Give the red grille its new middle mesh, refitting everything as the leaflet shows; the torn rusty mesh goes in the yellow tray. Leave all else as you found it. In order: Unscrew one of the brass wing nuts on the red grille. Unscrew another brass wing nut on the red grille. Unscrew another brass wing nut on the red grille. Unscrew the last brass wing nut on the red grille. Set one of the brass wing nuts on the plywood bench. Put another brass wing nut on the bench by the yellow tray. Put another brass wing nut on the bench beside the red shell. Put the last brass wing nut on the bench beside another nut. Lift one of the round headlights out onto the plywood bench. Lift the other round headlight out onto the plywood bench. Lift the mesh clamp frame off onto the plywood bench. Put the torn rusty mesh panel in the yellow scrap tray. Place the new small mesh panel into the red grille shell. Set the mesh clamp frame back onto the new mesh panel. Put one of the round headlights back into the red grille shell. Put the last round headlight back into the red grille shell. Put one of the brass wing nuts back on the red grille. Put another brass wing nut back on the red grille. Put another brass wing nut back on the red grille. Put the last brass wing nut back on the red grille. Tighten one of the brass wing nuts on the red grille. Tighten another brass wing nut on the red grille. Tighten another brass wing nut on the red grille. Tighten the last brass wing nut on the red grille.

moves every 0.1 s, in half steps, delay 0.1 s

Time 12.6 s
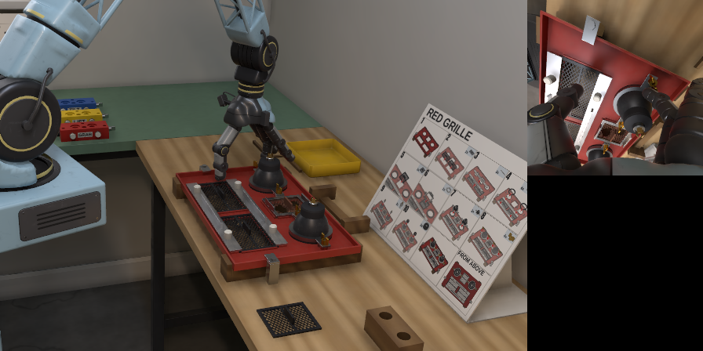C524 R496673646496600497576505565105t500432676i530623658m500560678r470623658e459512589

R500500520m500504500
R491500523
R487498526
R485500526
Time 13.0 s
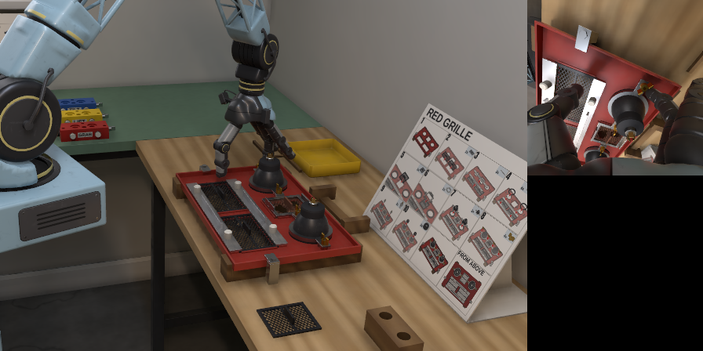C524 R496673650496600497576505564110t500432676i530623658m500566678r470623658e459513591

R491500515
R497500504
hold
hold
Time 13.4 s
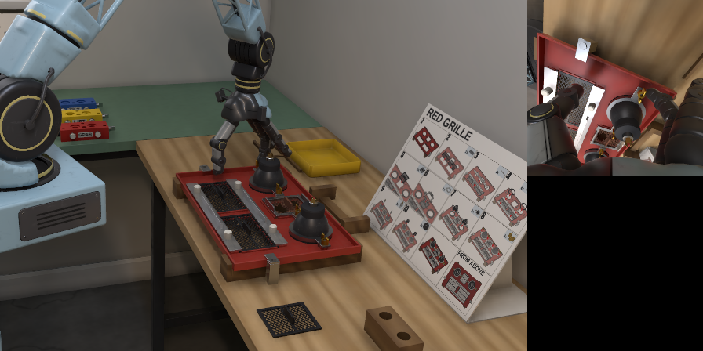C524 R494673653496600497576505565110t500432676i530623658m500566678r470623658e458514593

hold
R500494500
R500486498
R501470496
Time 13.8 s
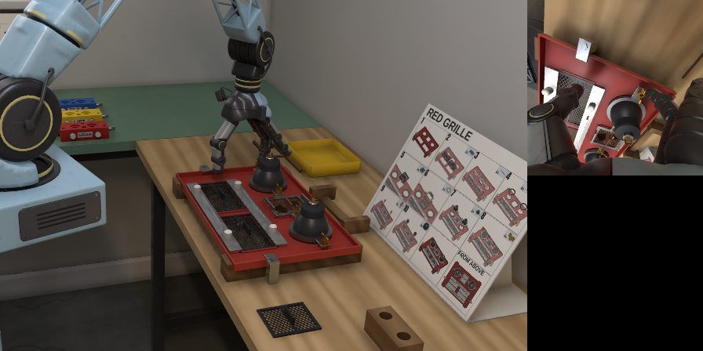C524 R494672653496600497576505565110t500432676i530623658m500566678r470623658e458513593

R502454490500502500500
R502446480500514500500
R504448470500526500500
R505452462500532502500
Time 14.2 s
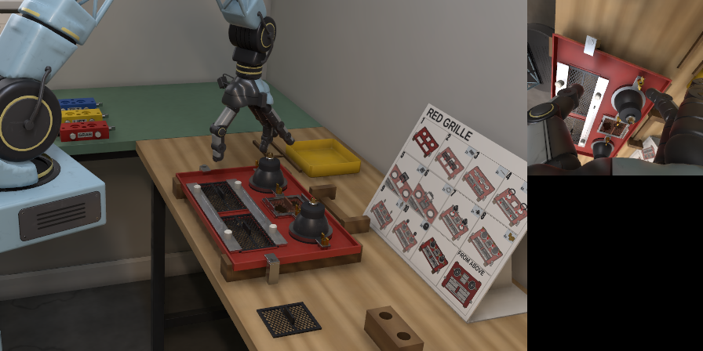C524 R495662650496600498581504559110t500432676i530623658m500566678r470623658e454508588

R504458458500532502500
R504472458500532500500
R504484458498534500500
R504494460498534502500
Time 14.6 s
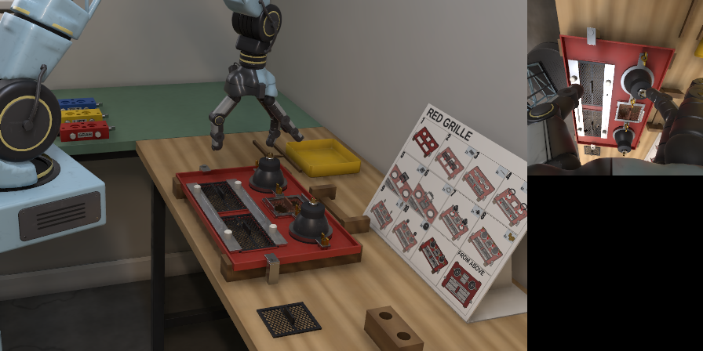C524 R496655641496600499593505537110t500432676i530623658m500566678r470623658e449502580

R506502460500532500500
R507520456500532500500
R506538458500532500500
R505546466500526500500
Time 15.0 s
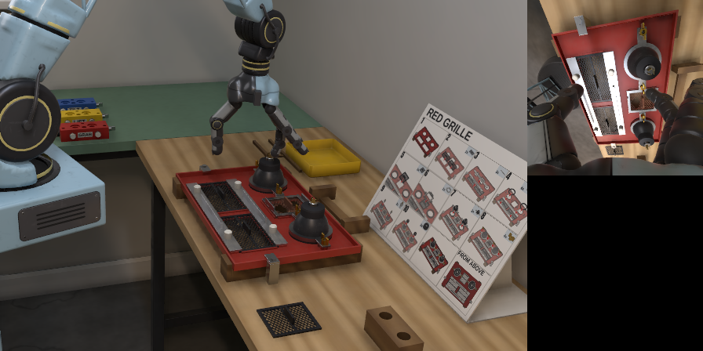C524 R498657632495600500599505512110t500432676i530623658m500566678r470623658e447500578

R503540476500518500500
R501524486500508500500
hold
hold
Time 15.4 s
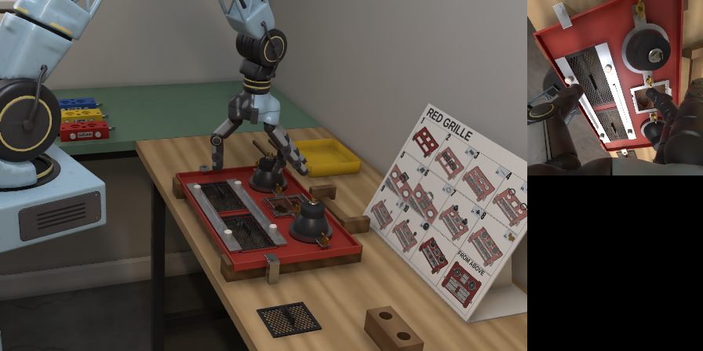C524 R498664628495600500600505501110t500432676i530623658m500566678r470623658e451502580

hold
R495516493
R491532486
R492536488
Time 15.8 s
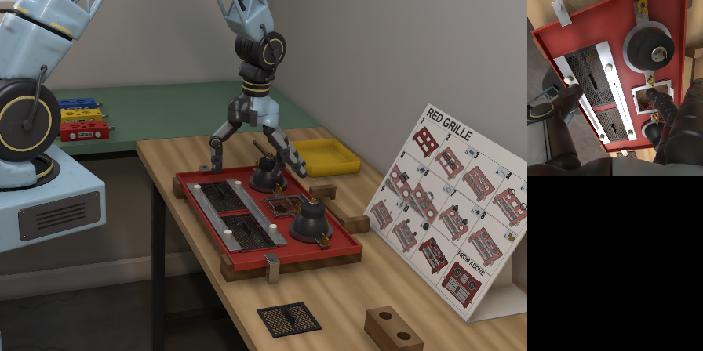C524 R498667626495600500600505501110t500432676i530623658m500566678r470623658e451502580

R497532495
R500528500
R500522500
R500510500
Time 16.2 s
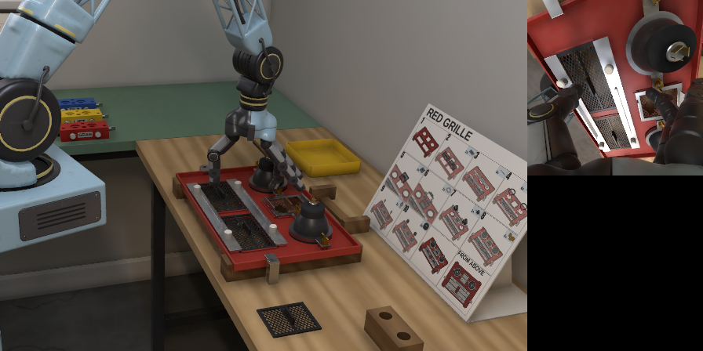C524 R497674625495600500600505501110t500432676i530623658m500566678r470623658e455506583

hold
hold
R514500493
R527500485e519506485
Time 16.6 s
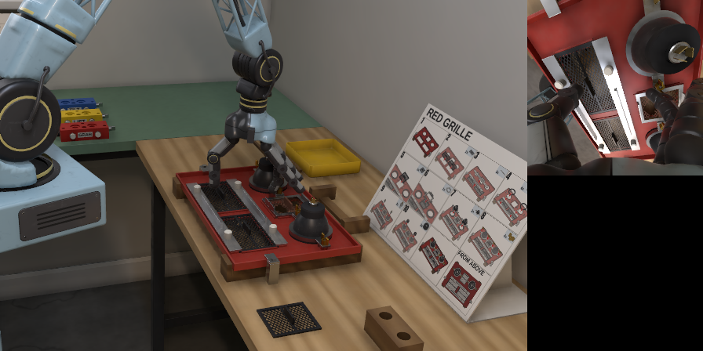C524 R497674625495600500600505501110t500432676i530623658m500566678r470623658e455506583

R531500490
R525500499500502500500m500505499
R518502512m500507499
R512500521m500508499
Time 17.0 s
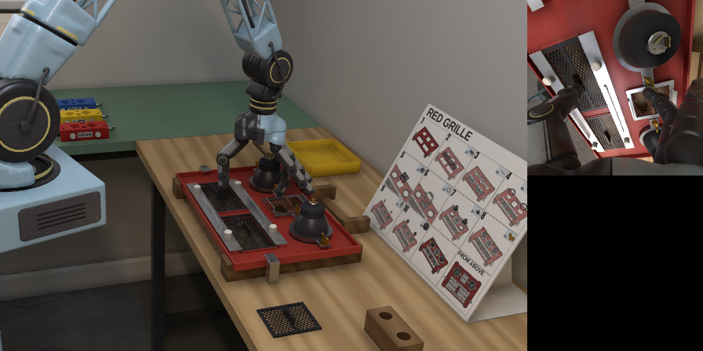C524 R503674624495600500600505500105t500432676i530623658m500560679r470623658e459508581

R502500529m500508499
R493500533500498500500m500507499
R485500534
R480500529
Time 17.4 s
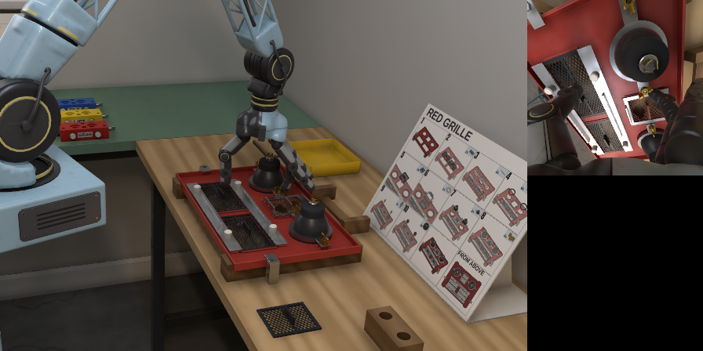C524 R503674630495600500600505499116t500432676i530623658m500572677r470623658e458509584

R476500518m500496501
R476500507m500493502
R478500496m500491502
R482500486m500489502
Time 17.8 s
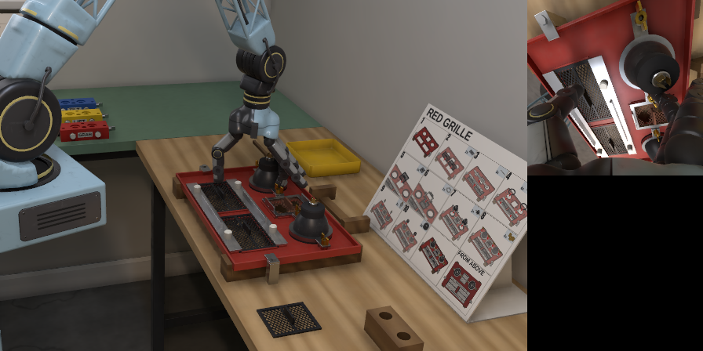C524 R498674632495600500600505500117t500433676i530623658m500574677r470623658e456509586

R490500478m500489501
R498500469m500490501
R507500463m500492501
R515500468m500496500
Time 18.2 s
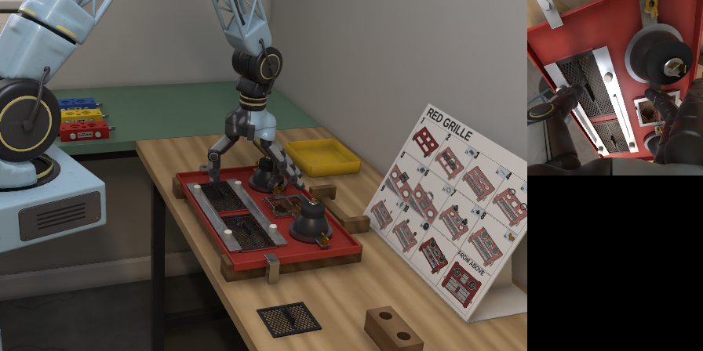C524 R497674628495600500600505502106t500432676i530623658m500562678r470623658e456507584

R519502475m500501500
R522502484m500505500
R522500494m500507500
R519500506m500508500
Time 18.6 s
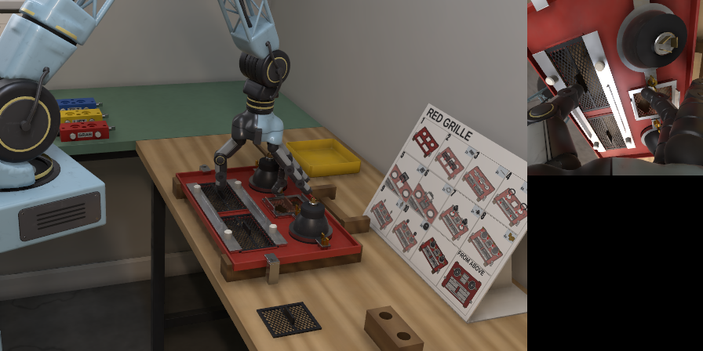C524 R501674624495600500600505501102t500432676i530623658m500558679r470623658e458507582

R513500519m500509499
R505500525m500510499
R496500530m500509499
R489500535m500506499
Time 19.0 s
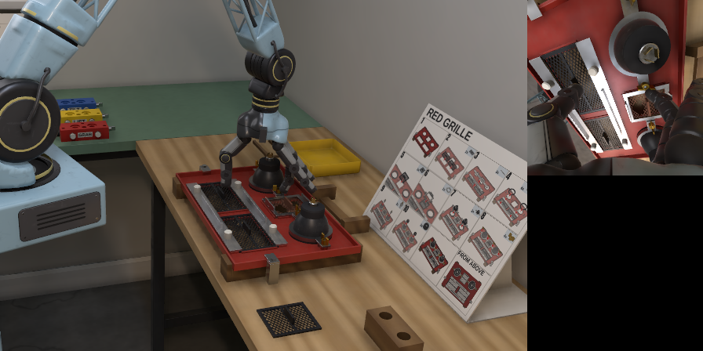C524 R503674627495600500600505500111t500432676i530623658m500567678r470623658e459508583

R482500531
R477500524m500497500
R475500511m500494501
R475500501m500491501
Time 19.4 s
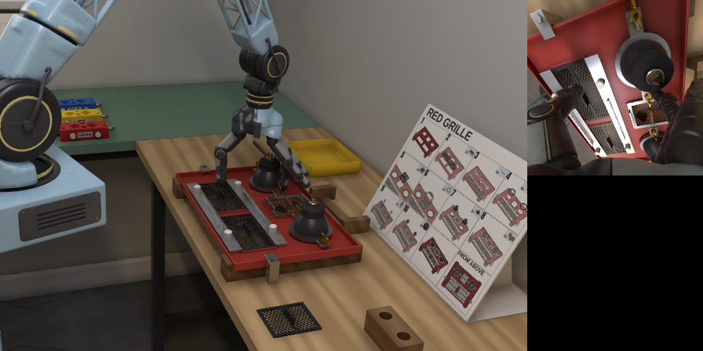C524 R500674632495600500600505500118t500433676i530623658m500574677r470623658e457509586

R480500490m500490501
R487500481m500488502
R495500473m500489502
R501500464m500490501
